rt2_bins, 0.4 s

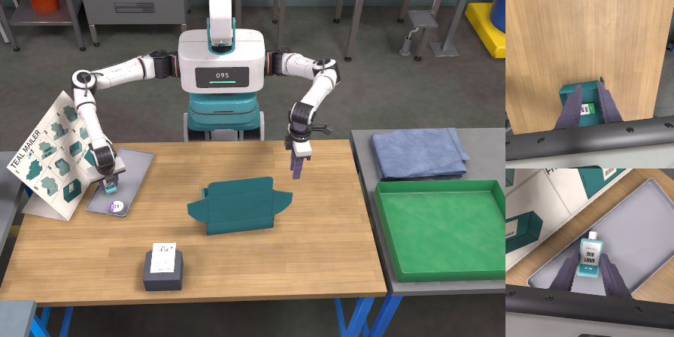R 398 -453 30, -32 -16 -93, -46 89 0, 42. L 573 237 273, 0 0 -100, 99 10 0, 29. Base. Camera 1663 7 1491, -67 5 -74, 5 100 2

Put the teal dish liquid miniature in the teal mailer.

0 158 163 159 126 128 178 176 128 128 128 128 128 128 198 128 128 128
